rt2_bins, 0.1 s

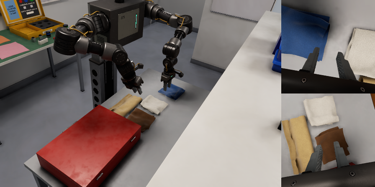R 459 -305 211, 15 41 -90, 99 2 17, 27. L 487 6 87, 1 7 -100, -3 -100 -7, 40. Base. Camera 1027 -1113 941, -45 66 -60, 80 60 7

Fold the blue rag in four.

0 128 128 128 128 128 128 193 128 134 132 124 128 128 155 128 128 128
